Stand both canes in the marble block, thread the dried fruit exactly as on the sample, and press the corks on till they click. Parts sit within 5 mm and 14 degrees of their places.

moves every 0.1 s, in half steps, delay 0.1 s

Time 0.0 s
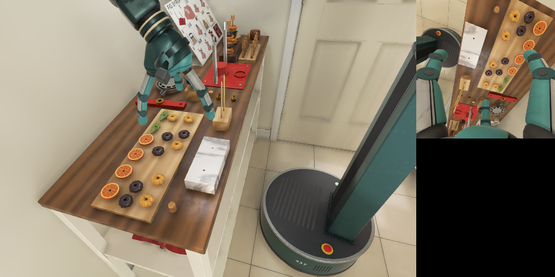C543 R474574357500600500411500546148t500416653i573542653m427542653e519500386

hold
R496500505500502500500
R482498526501512502500
R461496561502526503500e495520541
R443494597502538506500e493536565
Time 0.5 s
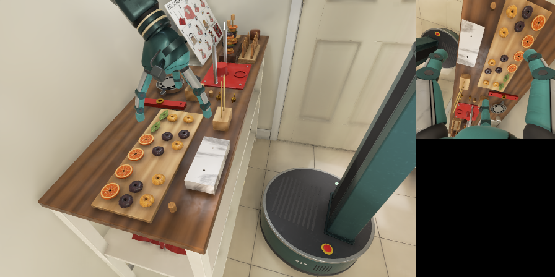C543 R470574364499600501416498555148t500416653i573542653m427542653e518502391

R441494621503548508500
R447490629505550506500
R463490617504544505500
R478492584501532504500
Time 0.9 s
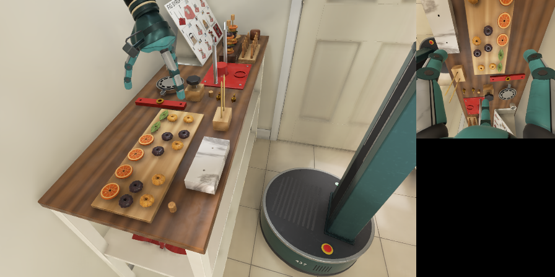C543 R460572390495600505440494580148t500416653i573542653m427542653e518510407

R492498543502516503500
R497498512
hold
R499500498500500500500
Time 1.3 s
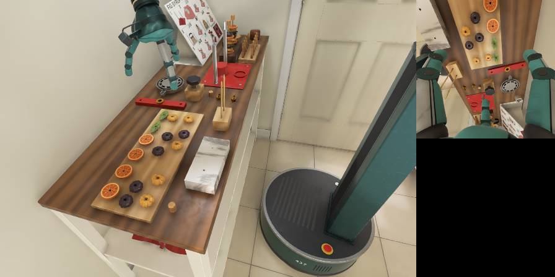C543 R459571396494600506446492584148t500416653i573542653m427542653e518512410

hold
R502500509500504500500
R500498523500508500500
R499498543500516503500
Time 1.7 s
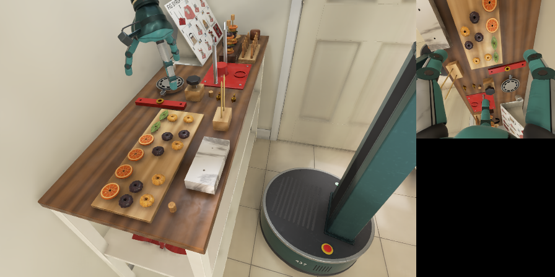C543 R459571398495600506449492585148t500416653i573542653m427542653e519513411

R499498566500524503500
R499498586500532503500
R496496598501536502500
R496498602502538503500
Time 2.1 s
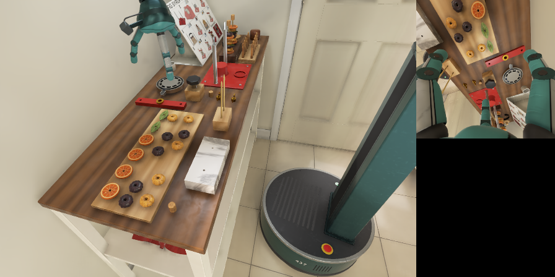C543 R458571415494600507469491595148t500416653i573542653m427542653e522520421

R498498601501538504500
R502498600501538504500
R510496600501538504500
R517496597500538503500
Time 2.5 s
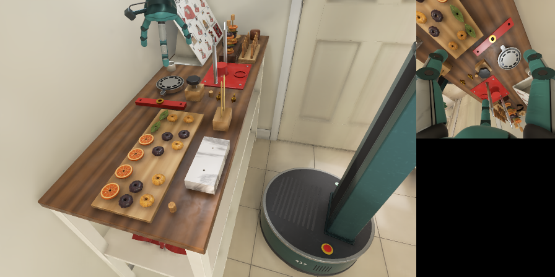C543 R460570437494599510497490599148t500416653i573542653m427542653e526523433

R524498596500538503500
R530498595500538503500
R532498593498538504500
R532496593498538504500
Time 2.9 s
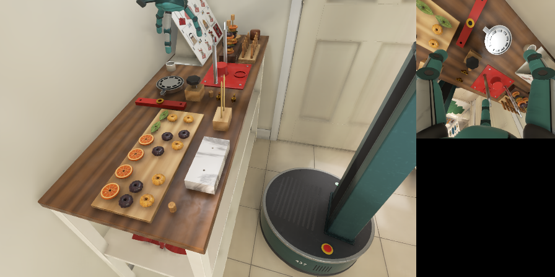C543 R466570458494599510526492596148t500416653i573542653m427542653e532528443

R534498592498538504500
R540498587498538504500
R548498584498538504500
R554498579498538504500
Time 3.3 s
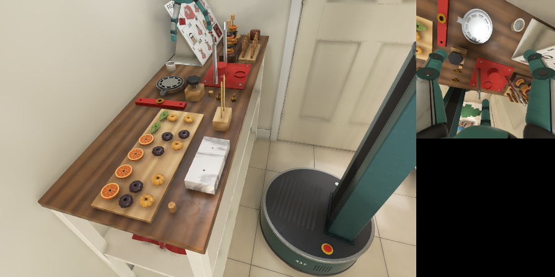C543 R475569477494599510553495585148t500416653i573542653m427542653e540533452

R558496574498538504500
R559496573498536504500
R559498573496536505500
R561498572498538507500
